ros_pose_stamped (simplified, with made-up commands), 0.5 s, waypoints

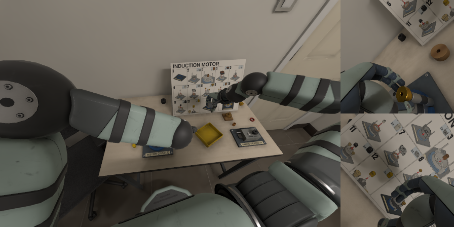R 463 -345 113, 0 0 -100, 99 -14 0, 40, tips 13 13 105, 20 66 106, 6 66 105, -8 34 55. L 386 -74 108, 0 1 -100, -100 -9 0, 27, tips 13 -19 105, 20 -59 105, 5 -60 105, -8 -34 55. Base. Head -16 51. Camera 127 -24 562, 61 -17 -78, -28 -96 0
right_pose: {position: {x: 0.4626, y: -0.3446, z: 0.1129}, orientation: {x: -0.756, y: -0.655, z: -0.002, w: 0.000}}
right_gripper: {position: 0.0401}
right_thumb: {thumb_x: 0.0126, thumb_y: 0.0129, thumb_z: 0.1047}
right_index: {index_x: 0.0197, index_y: 0.0656, index_z: 0.1056}
right_middle: {middle_x: 0.0058, middle_y: 0.0657, middle_z: 0.1050}
right_ring: {ring_x: -0.0083, ring_y: 0.0340, ring_z: 0.0551}
left_pose: {position: {x: 0.3863, y: -0.0740, z: 0.1075}, orientation: {x: -0.737, y: 0.676, z: 0.005, w: 0.005}}
left_gripper: {position: 0.0274}
left_thumb: {thumb_x: 0.0132, thumb_y: -0.0194, thumb_z: 0.1045}
left_index: {index_x: 0.0204, index_y: -0.0589, index_z: 0.1054}
left_middle: {middle_x: 0.0051, middle_y: -0.0597, middle_z: 0.1054}
left_ring: {ring_x: -0.0081, ring_y: -0.0338, ring_z: 0.0555}
base: {forward: 0.0000, left: 0.0000, turn_left: 0.000}
head: {pan: -0.282, tilt: 0.885}

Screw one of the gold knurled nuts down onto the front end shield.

right_pose: {position: {x: 0.4627, y: -0.3445, z: 0.1130}, orientation: {x: -0.756, y: -0.655, z: -0.002, w: 0.000}}
right_gripper: {position: 0.0398}
right_thumb: {thumb_x: 0.0129, thumb_y: 0.0128, thumb_z: 0.1047}
right_index: {index_x: 0.0197, index_y: 0.0657, index_z: 0.1056}
left_pose: {position: {x: 0.3864, y: -0.0748, z: 0.1079}, orientation: {x: -0.736, y: 0.676, z: 0.005, w: 0.005}}
left_gripper: {position: 0.0174}
left_thumb: {thumb_x: 0.0126, thumb_y: -0.0207, thumb_z: 0.1046}
left_index: {index_x: 0.0198, index_y: -0.0510, index_z: 0.1054}
left_middle: {middle_x: 0.0051, middle_y: -0.0518, middle_z: 0.1055}
left_ring: {ring_x: -0.0081, ring_y: -0.0338, ring_z: 0.0556}
